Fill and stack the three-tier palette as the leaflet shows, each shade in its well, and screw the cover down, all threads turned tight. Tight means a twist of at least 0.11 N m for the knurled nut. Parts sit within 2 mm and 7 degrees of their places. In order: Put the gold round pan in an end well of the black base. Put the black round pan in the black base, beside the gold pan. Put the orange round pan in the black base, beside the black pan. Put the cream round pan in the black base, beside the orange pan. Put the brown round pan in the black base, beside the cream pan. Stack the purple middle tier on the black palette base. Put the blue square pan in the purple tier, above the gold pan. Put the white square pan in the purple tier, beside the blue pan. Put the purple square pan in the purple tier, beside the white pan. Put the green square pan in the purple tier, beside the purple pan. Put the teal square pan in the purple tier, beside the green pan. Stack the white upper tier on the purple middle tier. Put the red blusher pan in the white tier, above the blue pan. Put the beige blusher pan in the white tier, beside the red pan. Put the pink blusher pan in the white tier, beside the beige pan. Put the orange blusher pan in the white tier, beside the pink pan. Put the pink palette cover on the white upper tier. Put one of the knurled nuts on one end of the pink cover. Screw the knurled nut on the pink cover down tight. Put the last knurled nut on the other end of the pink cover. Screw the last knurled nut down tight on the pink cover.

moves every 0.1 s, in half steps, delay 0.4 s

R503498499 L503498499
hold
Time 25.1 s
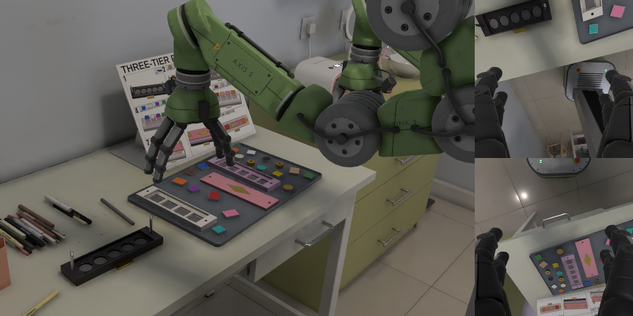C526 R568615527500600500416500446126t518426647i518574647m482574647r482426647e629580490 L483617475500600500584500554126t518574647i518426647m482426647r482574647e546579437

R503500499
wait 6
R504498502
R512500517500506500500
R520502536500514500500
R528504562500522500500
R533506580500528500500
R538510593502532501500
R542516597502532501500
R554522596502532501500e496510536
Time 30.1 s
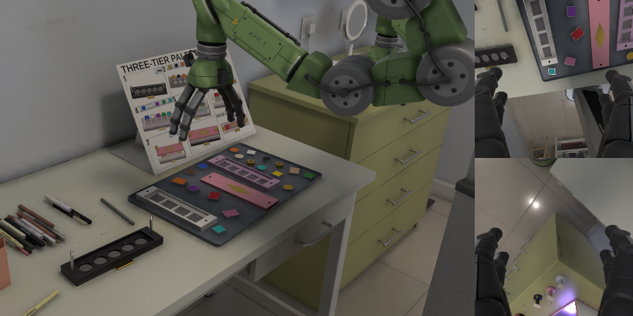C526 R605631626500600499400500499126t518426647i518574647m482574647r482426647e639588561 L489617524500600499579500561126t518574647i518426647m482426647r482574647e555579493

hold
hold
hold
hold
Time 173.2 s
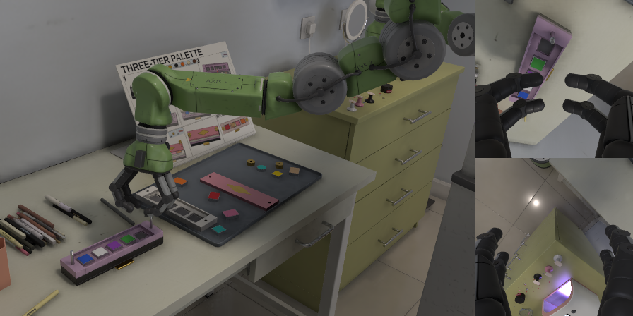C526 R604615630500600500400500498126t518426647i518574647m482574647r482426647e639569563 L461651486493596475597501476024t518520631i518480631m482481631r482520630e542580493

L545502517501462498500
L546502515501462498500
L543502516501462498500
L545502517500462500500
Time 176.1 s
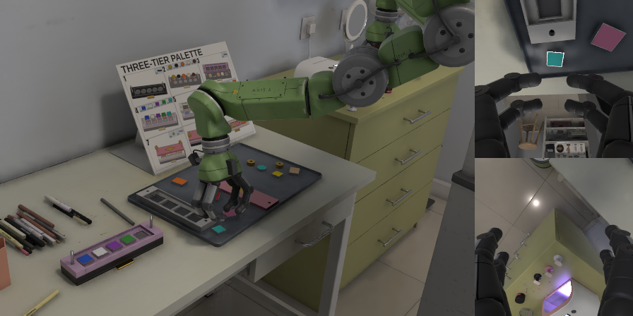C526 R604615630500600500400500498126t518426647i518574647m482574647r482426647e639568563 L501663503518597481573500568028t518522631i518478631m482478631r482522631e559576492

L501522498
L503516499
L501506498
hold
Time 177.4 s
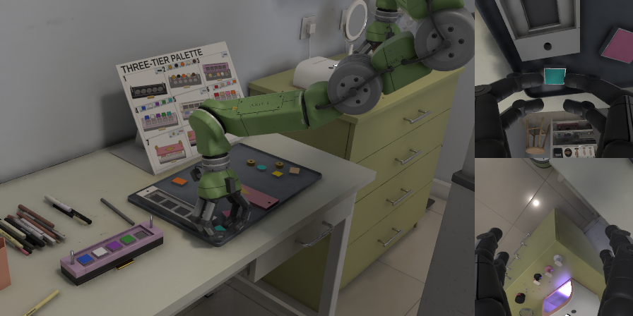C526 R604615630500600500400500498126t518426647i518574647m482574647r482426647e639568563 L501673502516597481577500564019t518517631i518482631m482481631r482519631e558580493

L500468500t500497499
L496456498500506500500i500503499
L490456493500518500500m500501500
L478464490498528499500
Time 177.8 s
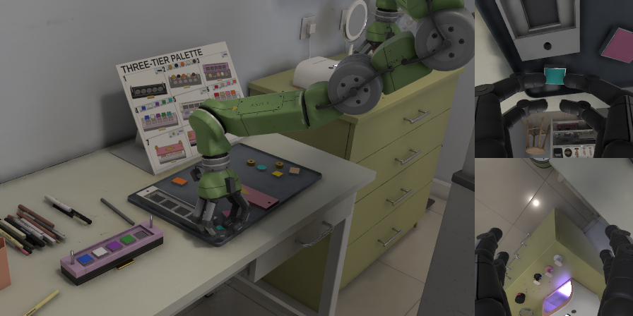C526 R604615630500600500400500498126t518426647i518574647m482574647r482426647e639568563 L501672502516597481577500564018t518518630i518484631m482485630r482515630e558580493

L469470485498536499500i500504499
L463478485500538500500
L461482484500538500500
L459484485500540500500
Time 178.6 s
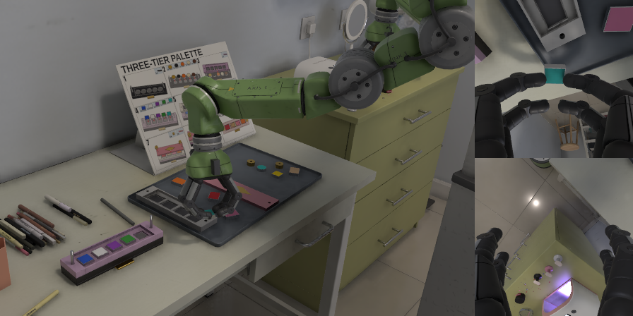C526 R604615630500600500400500498126t518426647i518574647m482574647r482426647e639568563 L491660499509597476594500533018t518517631i518483631m482487629r482513629e556577493

L459488485500538500500
L460488486500540500500
L459488487500540500500
L459490487499540502500
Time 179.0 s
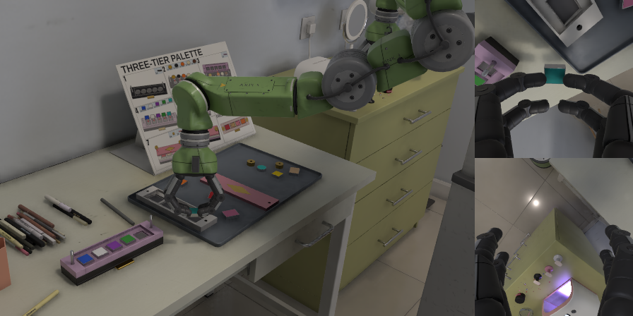C526 R604615630500600500400500498126t518426647i518574647m482574647r482426647e639568563 L482657496501597474600500505018t518517631i518483631m482487629r482513629e553578493

L457488488501540503500
L459488487500538500500
L459486489499538502500
L460490490499540502500
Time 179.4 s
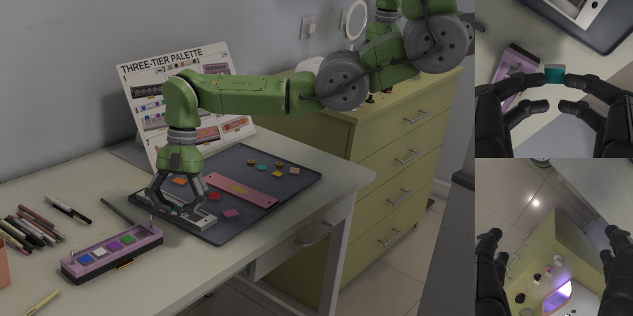C526 R604615630500600500400500498126t518426647i518574647m482574647r482426647e639568563 L474656493496597475598499480018t518517631i518483631m482487629r482513629e551579493

L459492489502540501500
L459500487502534501500
L461516488499524502500
L471528491499514502500
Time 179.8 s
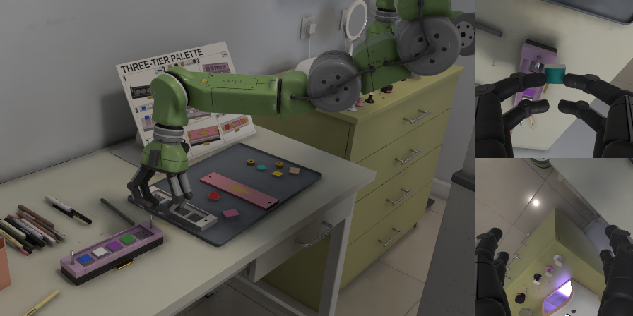C526 R604615630500600500400500498126t518426647i518574647m482574647r482426647e639568563 L463653491487597478587500450018t518517631i518483631m482487629r482513629e546579493

L485534495
L499528497
L503514499
hold
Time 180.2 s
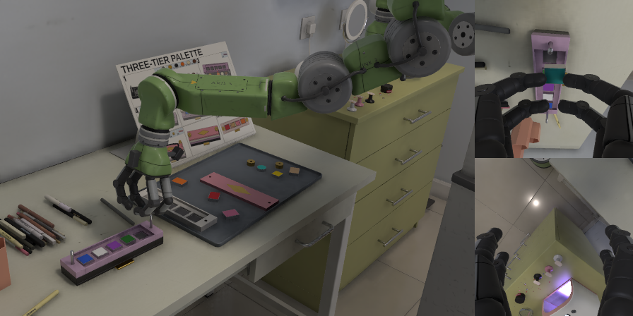C526 R604615630500600500400500498126t518426647i518574647m482574647r482426647e639568563 L456654489483597481574500433018t518517631i518483631m482487629r482513629e542580492

hold
L503498499500502500500
hold
hold
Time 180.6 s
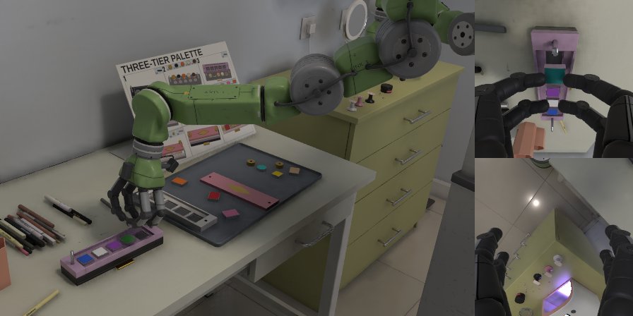C526 R604615630500600500400500498126t518426647i518574647m482574647r482426647e639568563 L453660488482597481573500431018t518517631i518483631m482487629r482513629e539581492

hold
L501510503500502500500e495490502
L501522503500506500500
L501528503500508500500
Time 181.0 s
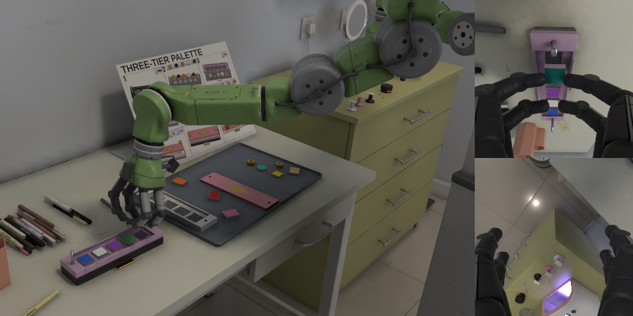C526 R604615630500600500400500498126t518426647i518574647m482574647r482426647e639568563 L453660488482597481572500431018t518517631i518483631m482487629r482513629e539581492

L501526503
L502520501499504502500
L500514500
hold
L502500501
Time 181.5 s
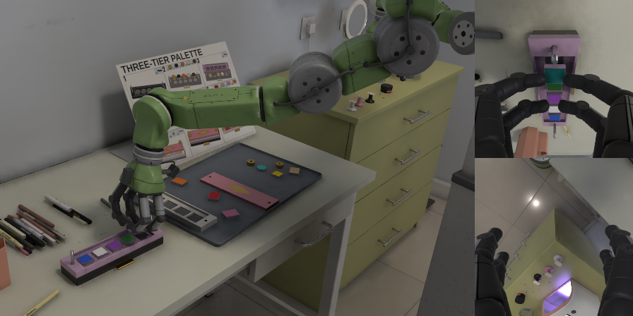C526 R604615630500600500400500498126t518426647i518574647m482574647r482426647e639568563 L453664489482597482570500428018t518517631i518483631m482487629r482513629e538581492

hold
hold
hold
hold
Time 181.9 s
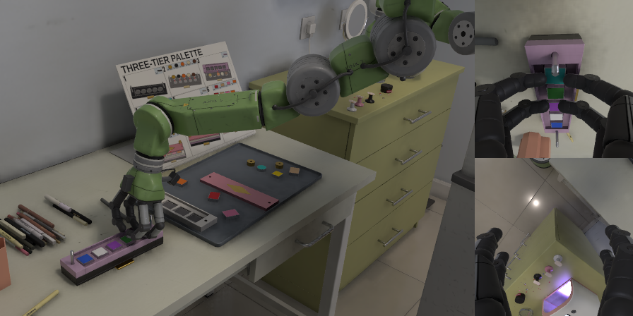C526 R604615630500600500400500498126t518426647i518574647m482574647r482426647e639568563 L453667489481596482569500427018t518518631i518484631m482487629r482513629e538582493

Lt500499500i500502499
Lt500499500i500501500
Lt500501500i500499500m500499500r500501500
Lt500502500i500498500m500498500r500502500
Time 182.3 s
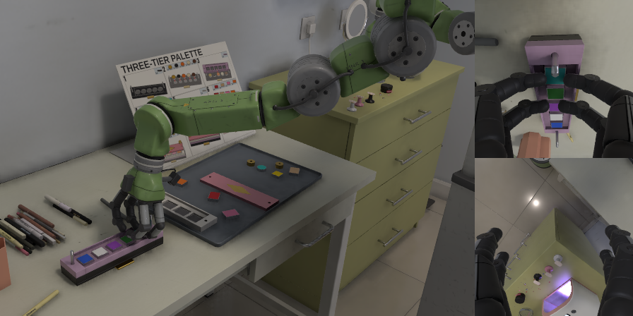C526 R604615630500600500400500498126t518426647i518574647m482574647r482426647e639568563 L453667489481596482569500427018t518518631i518484631m482487629r482513629e538582493

Lt500503500i500497500m500497500r500503500
Lt500503500i500496500m500497500r500503500
Lt500503500
Li500496501
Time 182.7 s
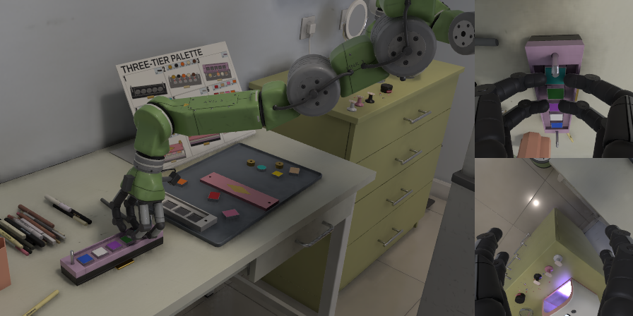C526 R604615630500600500400500498126t518426647i518574647m482574647r482426647e639568563 L453667489481596482569500427018t518518631i518484631m482487629r482514629e538582493

Lt500502500
hold
L501494498
L501480498
L501464498
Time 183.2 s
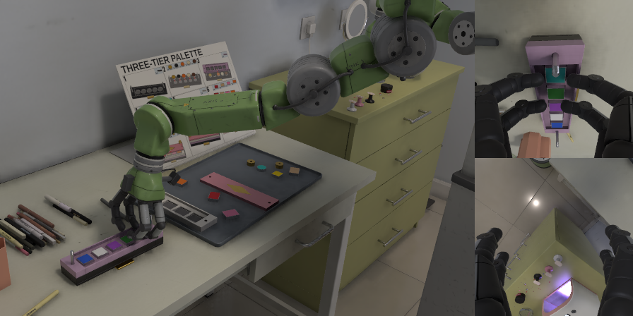C526 R604615630500600500400500498126t518426647i518574647m482574647r482426647e639568563 L453667489481596482569500427026t518522631i518480631m482483629r482517629e538582493

L502452501t500498500i500501500m500498501r500502501
L503454499i500501499
L500464500t500497500m500497501r500502501
L501480498
L503492499i500501500
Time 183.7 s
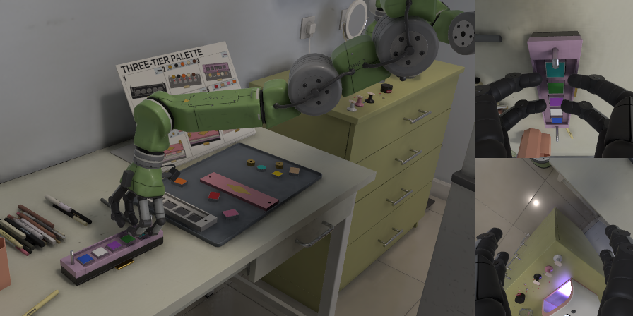C526 R604615630500600500400500498126t518426647i518574647m482574647r482426647e639568563 L453664489481596482569500427028t518523631i518479631m482483629r482517629e539581492

Lr500501500
hold
hold
hold
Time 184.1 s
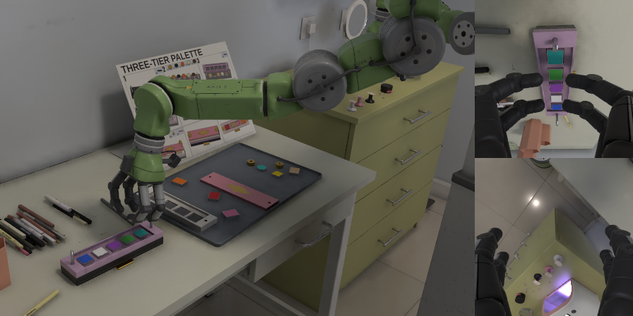C526 R604615630500600500400500498126t518426647i518574647m482574647r482426647e639568563 L453656489481596482569500427024t518520631i518480631m482481630r482519630e540579492

hold
hold
L503498499
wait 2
Lt500502502i500498502m500498502r500502502
Lt500513511i500487511m500487511r500513511
Lt500531516i500467517m500467517r500533517
Lt500542514i500458514m500458514r500542514
Lt500536506i500464506m500464506r500536506
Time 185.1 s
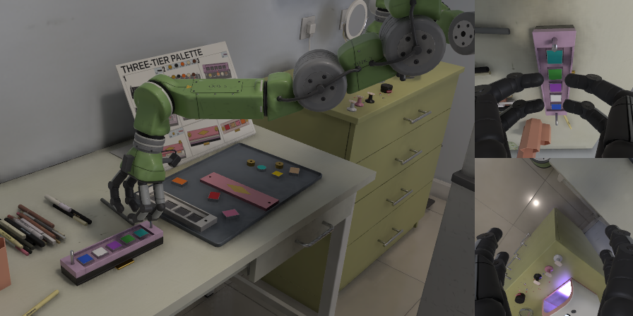C526 R604615630500600500400500498126t518426647i518574647m482574647r482426647e639568563 L453656489481596482569500427024t518520631i518480631m482480631r482520631e540579492

Lt500525499i500475499m500475499r500525499
Lr500512498
hold
hold
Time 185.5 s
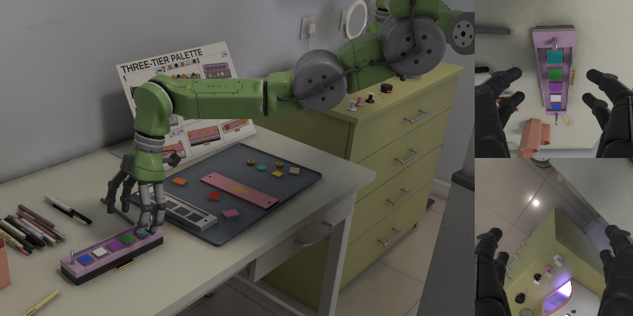C526 R604615630500600500400500498126t518426647i518574647m482574647r482426647e639568563 L453656489481596482569500427108t518562649i518438649m482439648r482562649e540579492

L504478502t500490500i500505500m500506500r500495500
L506460505501502498500t500487500i500511500m500512500r500489500
L510460511504512497500t500488500i500511500m500512500r500489500
L516474517504526497500t500492499i500510499m500511499r500490499
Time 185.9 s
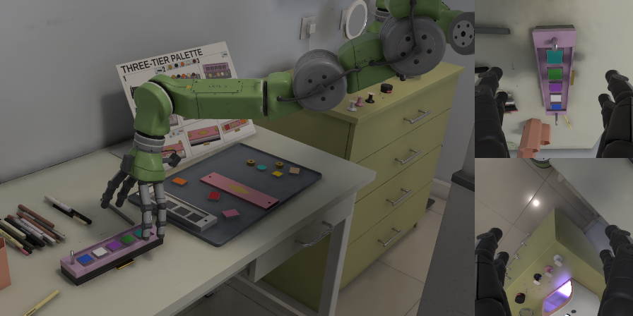C526 R604615630500600500400500498126t518426647i518574647m482574647r482426647e639568563 L453656489481596482569500427126t518574647i518426647m482426647r482573647e540579492

L520486523503534495500t500494499i500510499m500511499r500490499
L520494527503536495500t500496500i500510500m500511500r500489500
L521498530503538493500t500495500i500511500m500513500r500488500
L521502530503538493500t500494500i500512500m500513500r500488500
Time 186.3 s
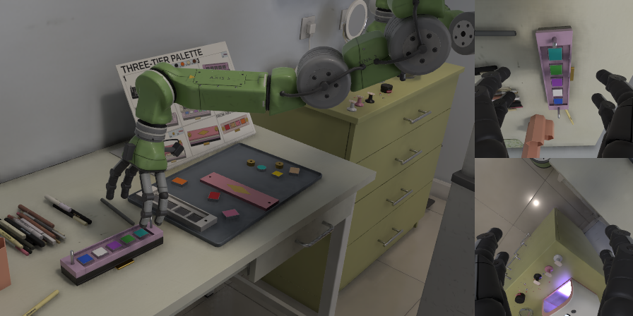C526 R604615630500600500400500498126t518426647i518574647m482574647r482426647e639568563 L455650491481597484564500423107t518561647i518437647m482439647r482562647e542577492

L522504528503538493500t500492500i500511500m500505500r500489500
L522504528503538493500t500492500i500504500m500505500r500495500
L524504529503538493500t500492500i500505500m500503500r500496500
L522504528503538495500t500496500i500501500m500501500r500499500
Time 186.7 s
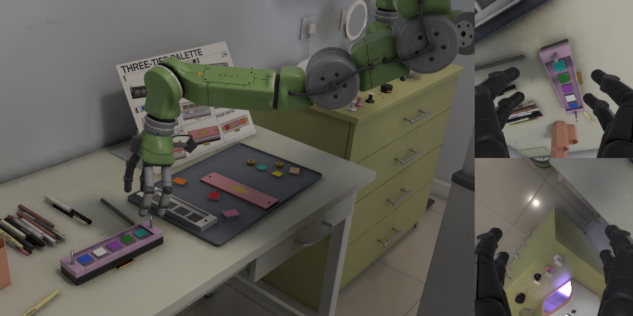C526 R604615630500600500400500498126t518426647i518574647m482574647r482426647e639568563 L459649497482598491541499409088t518554646i518450647m482453646r482549647e546578492

L522504528501538494500t500500501i500507499m500506499r500493499
L521504530501536494500t500498500i500502500m500501500r500499500
L521504530499536493500i500502500m500502500r500498500
L521504530499538493500t500495499i500504500m500504500r500496500
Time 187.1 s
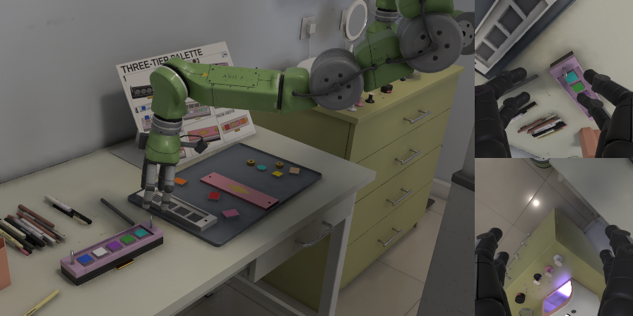C526 R604615630500600500400500498126t518426647i518574647m482574647r482426647e639568563 L463650503485599498515500401070t518544646i518458647m482459646r482541647e548578493

L521504530500538491500t500497500i500499500m500499500r500501500
L522504528499538493500r500502500
L521504530499538493500
L522506528499538493500i500499500
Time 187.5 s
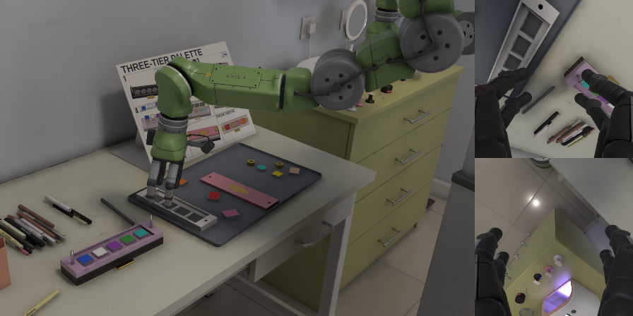C526 R604615630500600500400500498126t518426647i518574647m482574647r482426647e639568563 L468651510489599501488499401065t518542646i518461647m482461646r482538646e549578493

L521508530499536493500
L521512530498536495500
L520518527497530496500
L519526525497522496500
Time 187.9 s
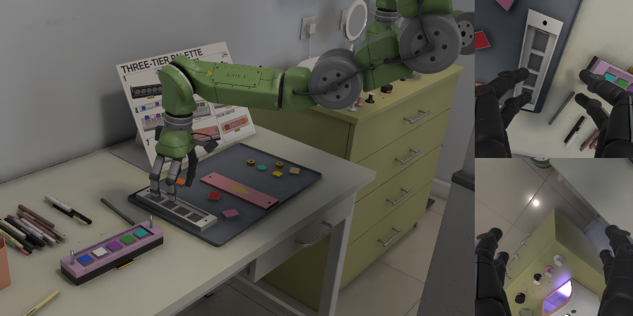C526 R604615630500600500400500498126t518426647i518574647m482574647r482426647e639568563 L472653516495600502461500408063t518540647i518461647m482461646r482539646e549578495

L512532517499512497500
L506532507
L503522499
L501508498
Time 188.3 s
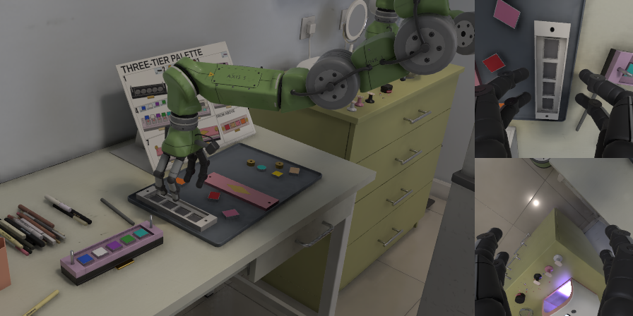C526 R604615630500600500400500498126t518426647i518574647m482574647r482426647e639568563 L476656522499600500440500420063t518539647i518461647m482461646r482539646e548579496

hold
L503498499
L503500499i500501500m500501500r500499500
L501512498t500496500i500506500m500506500r500494500
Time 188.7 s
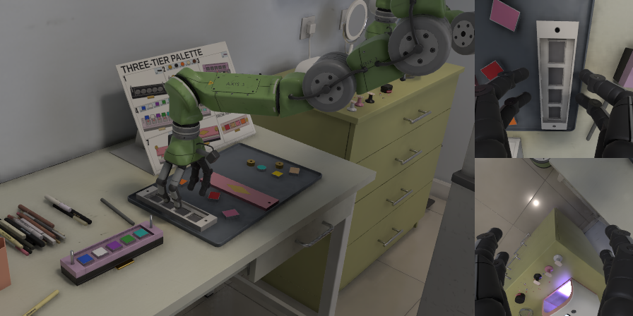C526 R604615630500600500400500498126t518426647i518574647m482574647r482426647e639568563 L477662524500600500437500422063t518539647i518461647m482461646r482539646e547581497

L501526498t500499500i500501500m500501500r500499500
L502530496t500499500
L500528496499500502500
L499524497
L503516499
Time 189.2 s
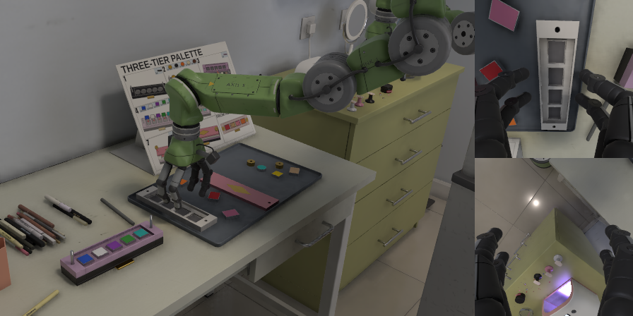C526 R604615630500600500400500498126t518426647i518574647m482574647r482426647e639568563 L477663524500600500437500422061t518539647i518462647m482462646r482538646e547581497

L503506499
hold
hold
Lt500497500i500503500m500503500r500497500
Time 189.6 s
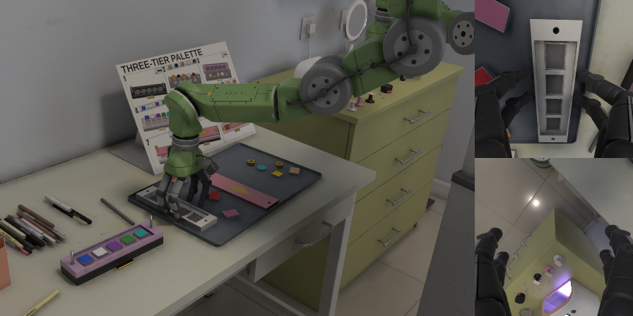C526 R604615630500600500400500498126t518426647i518574647m482574647r482426647e639568563 L477669523500600500437500422059t518538647i518462647m482462646r482537646e546583498

L500500500t500495500i500505500m500505500r500495500
Lt500495500
Lt500496500i500505500m500505500r500495500
Lt500496499i500506499m500506499r500494499
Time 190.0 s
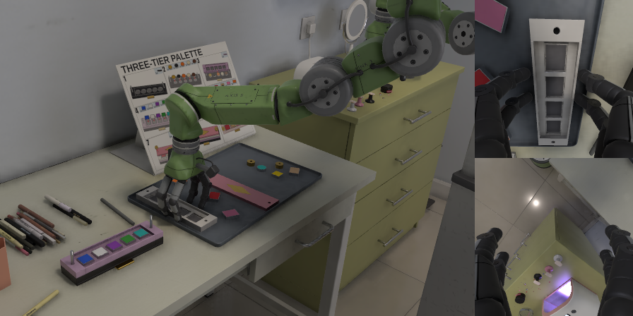C526 R604615630500600500400500498126t518426647i518574647m482574647r482426647e639568563 L477670523500600500437500422059t518538647i518462647m482462646r482537646e546583498

Lt500489498i500516497m500515497r500485497
Lt500483496i500525494m500524494r500475494
Lt500482495i500526493m500525493r500474493
L501494498r500475493
L501478498
L501458498500498500500
L501442498500494500500
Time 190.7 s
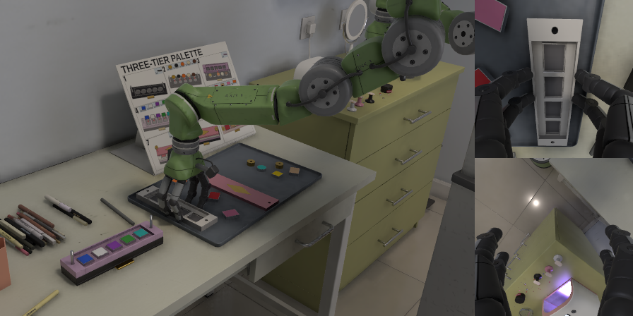C526 R604615630500600500400500498126t518426647i518574647m482574647r482426647e639568563 L477670524500600500437499422050t518533647i518466646m482467646r482533646e546583498

L502436496500488500500
L496444489500476500500
L489458481500468500500
L482470474501464498500
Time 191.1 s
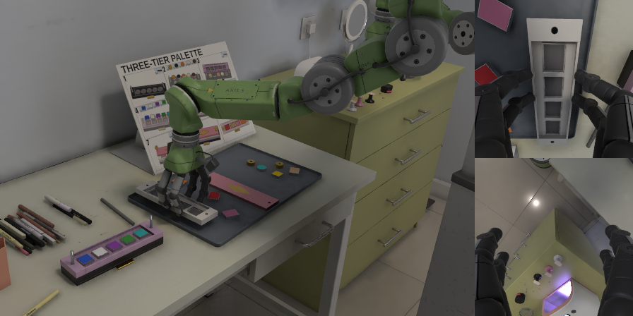C526 R604615630500600500400500498126t518426647i518574647m482574647r482426647e639568563 L477663523499600500439499421050t518532646i518466646m482467646r482533646e547581497

L479478470501462498500
L476482467500462500500
L480484464500462500500
L480486464500462500500
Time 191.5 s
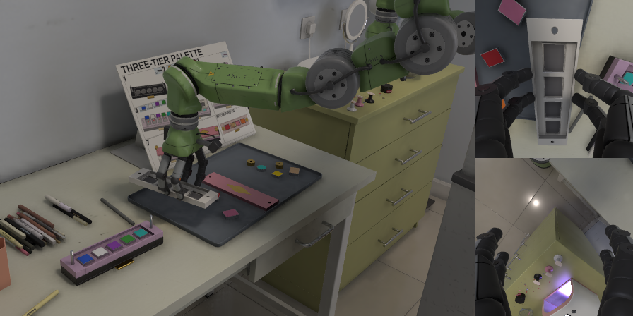C526 R604615630500600500400500498126t518426647i518574647m482574647r482426647e639568563 L475654520500600500456500410050t518532646i518466646m482467646r482533646e547578496

L477486465499462502500
L477488465499464502500
L477488465500464500500
L477488465500462500500
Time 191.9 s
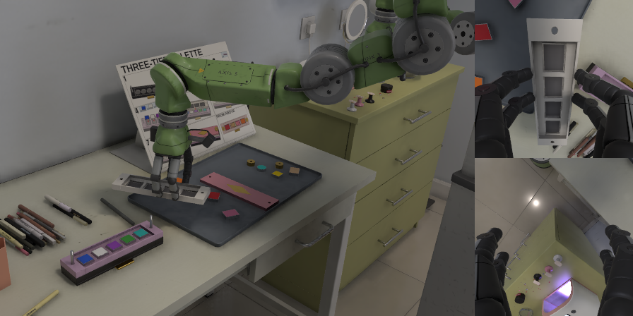C526 R604615630500600500400500498126t518426647i518574647m482574647r482426647e639568563 L470651513500600500483500401050t518532646i518466646m482467646r482533646e544576495

L479488466500462500500
L480488464499464502500
L480488464499464502500
L479488466499462502500
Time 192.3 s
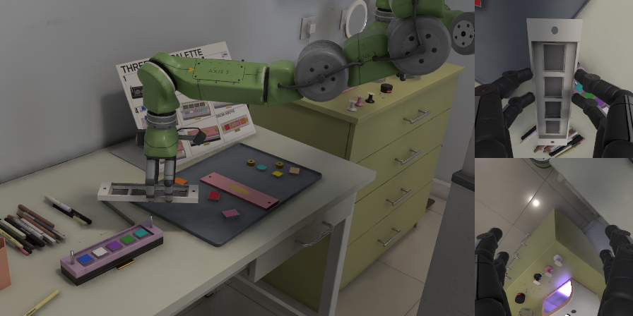C526 R604615630500600500400500498126t518426647i518574647m482574647r482426647e639568563 L465649507500600500507500400050t518532646i518466646m482467646r482533646e541575494

L477488465500462500500
L477486465500464500500
L477488465500464500500
L479490466499462502500
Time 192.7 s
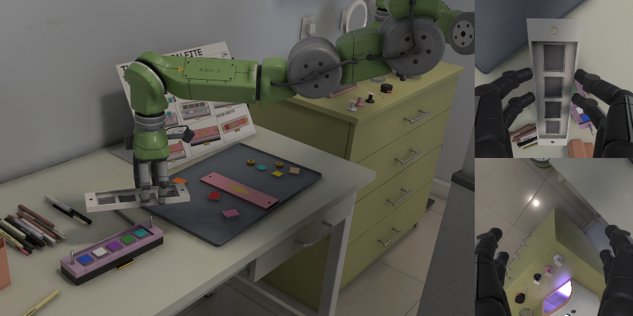C526 R604615630500600500400500498126t518426647i518574647m482574647r482426647e639568563 L460647498500600500537500407050t518532646i518466646m482467646r482533646e536573492

L480494464499464502500
L480504464499472502500
L479518466500480500500
L486528478500490500500
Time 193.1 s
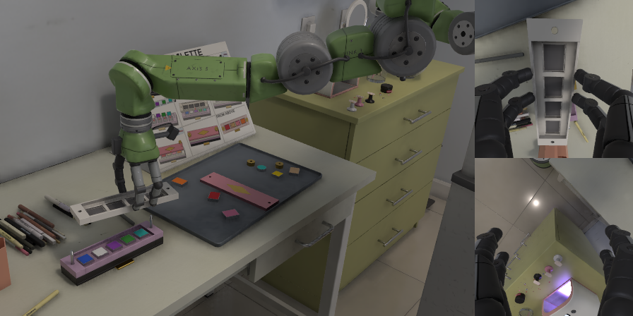C526 R604615630500600500400500498126t518426647i518574647m482574647r482426647e639568563 L455645492500600500558500418050t518532646i518466646m482467646r482533646e532571490

L495530491
L503520499499500502500
hold
hold
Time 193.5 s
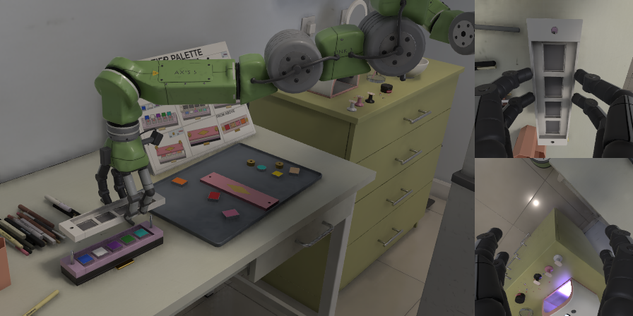C526 R604615630500600500400500498126t518426647i518574647m482574647r482426647e639568563 L450648485500600500572500431050t518532646i518466646m482467646r482533646e527569488

hold
L502506501
L502514501
L504516502
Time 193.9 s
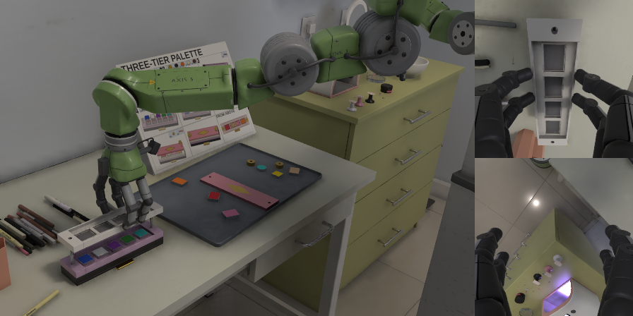C526 R604615630500600500400500498126t518426647i518574647m482574647r482426647e639568563 L450651484500600500572500431050t518532646i518466646m482467646r482533646e525571488

L504512502499502502500
L504510502
L504508502
L503506499
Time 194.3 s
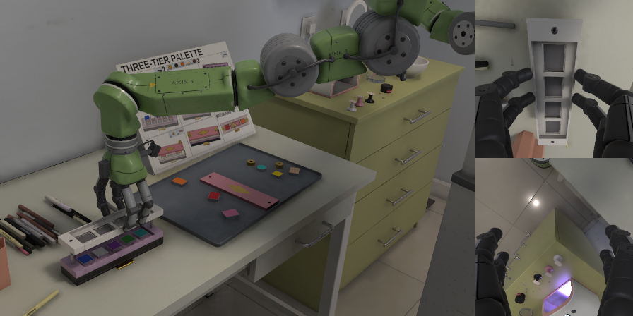C526 R604615630500600500400500498126t518426647i518574647m482574647r482426647e639568563 L450654485500600500572500431050t518532646i518466646m482467646r482533646e525571488

L503506499
hold
hold
hold
